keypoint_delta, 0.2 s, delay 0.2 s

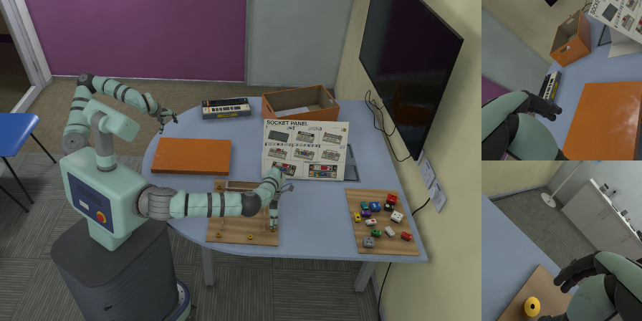R 164 1348 1050, -1 100 1, -12 0 -99, 39, tips 13 13 104, 20 65 105, 6 65 105. L -310 1087 1382, 0 100 0, -57 0 -82, 81, tips 13 10 103, 18 -89 104, 3 -89 105. Base. Camera 1419, 1 68 73, 100 -2 0

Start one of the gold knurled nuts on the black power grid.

R502521496503500495503500504t500500500i500500500m500500500 L500500500500500501500500501 B500500500
